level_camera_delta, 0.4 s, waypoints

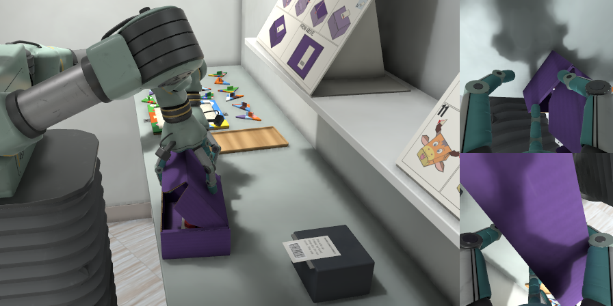R -70 517 917, 21 98 4, -63 11 77, 99, tips 0 -57 146, 49 28 146, -54 23 145. L -87 558 1037, 5 92 -39, 93 -19 -31, 79, tips 0 48 147, 41 -24 147, -41 -25 146. Base. Camera 1386, 0 44 90, 100 -1 0

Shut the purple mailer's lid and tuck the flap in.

R488520498499499505485t500510501i493495501m520511502 L501511500503499498485t500500501i500500500m511499501 B500500500
